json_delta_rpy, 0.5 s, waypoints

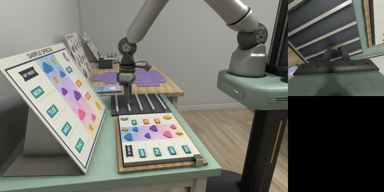R 568 -11 43, 0 0 -100, 27 96 0, 31. Base. Camera 602 855 356, -11 -94 -33, -99 12 1

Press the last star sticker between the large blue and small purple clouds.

{"arm": {"position": {"x": 0.0, "y": 0.0, "z": -10.0}, "rotation": {"roll": 0.0, "pitch": 0.0, "yaw": -0.6}, "grip": 0.15}, "base": {"forward": 0.0, "left": -0.2, "turn_left": 0.0}}
